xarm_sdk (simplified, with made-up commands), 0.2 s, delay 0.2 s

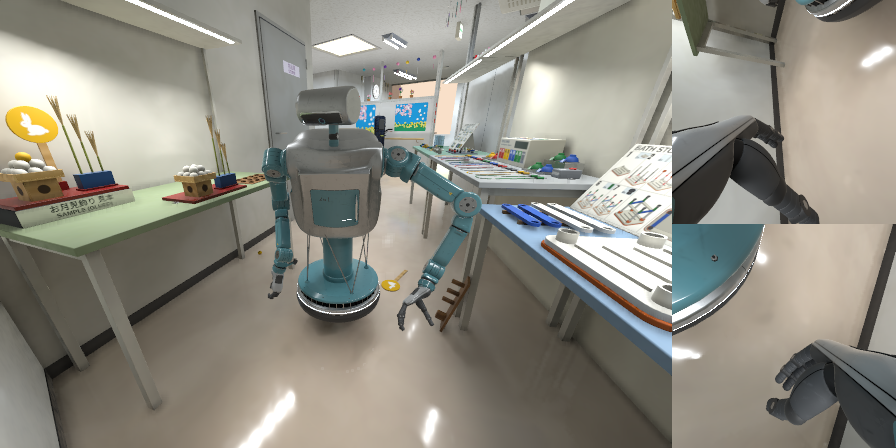R 153 -334 268, -40 -57 -72, 80 16 -57, 24, tips 15 27 124, 21 66 125, 4 66 126. L 444 312 344, 60 11 -79, -19 98 0, 96, tips 15 12 123, 21 -106 124, 4 -106 125. Base. Camera 1170 50 1036, -93 -5 -37, -4 100 -1
right.set_servo_cartesian([152.8, -334.2, 268.5, -141.6, 23.1, 118.8])
right.set_gripper_position(209)
right.move_thumb(15.0, 27.5, 123.9)
right.move_index(21.1, 66.1, 125.3)
right.move_middle(3.9, 66.0, 125.6)
left.set_servo_cartesian([443.7, 312.0, 343.8, -179.8, 37.8, -169.0])
left.set_gripper_position(850)
left.move_thumb(14.9, 12.0, 123.1)
left.move_index(20.9, -105.8, 124.2)
left.move_middle(3.9, -106.4, 125.1)
base.move(0.0, 0.0, 0.0)

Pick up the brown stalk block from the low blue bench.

right.set_servo_cartesian([152.7, -334.2, 268.5, -141.6, 23.0, 118.8])
right.set_gripper_position(211)
right.move_thumb(14.9, 27.3, 123.9)
left.set_servo_cartesian([443.7, 312.1, 343.9, -179.8, 37.8, -169.0])
left.move_thumb(15.0, 11.4, 123.6)
left.move_index(20.8, -105.1, 124.8)
left.move_middle(4.0, -106.1, 125.5)
base.move(11.3, -13.1, 11.9)
